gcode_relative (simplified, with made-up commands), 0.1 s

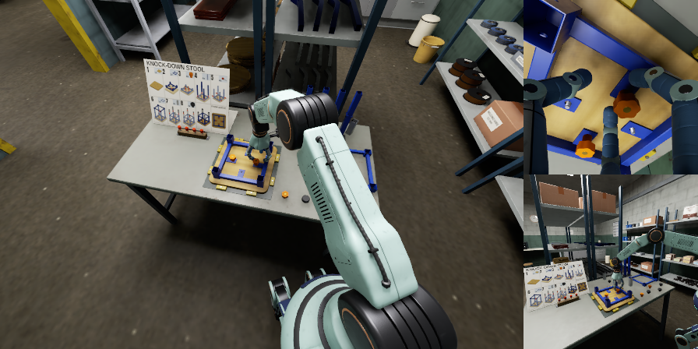R 611 81 58, -1 1 -100, -92 40 1, 46, tips 0 -30 146, 26 15 147, -29 17 148. Base. Camera 42 196 783, 54 -12 -84, -21 -98 0

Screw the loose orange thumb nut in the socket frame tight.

G91 G1 X-6.9 Y-8.0 Z-0.2 A0.0 B0.0 C0.0 S43.7
M100 (middle) 1.0 -1.6 -1.3
